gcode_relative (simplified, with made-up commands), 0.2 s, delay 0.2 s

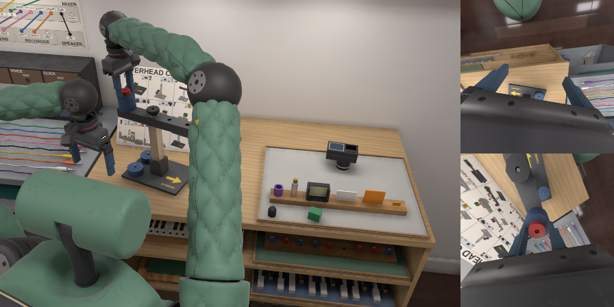R 672 401 307, 0 -1 -100, -100 8 0, 39. L 393 301 237, 0 0 -100, 0 100 0, 110. Base. Camera -276 -446 966, 72 36 -59, 45 -89 2

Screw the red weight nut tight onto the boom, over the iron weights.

T1 G91 G1 X-0.1 Y0.8 Z-0.5 A0.0 B0.1 C5.5 S42.7
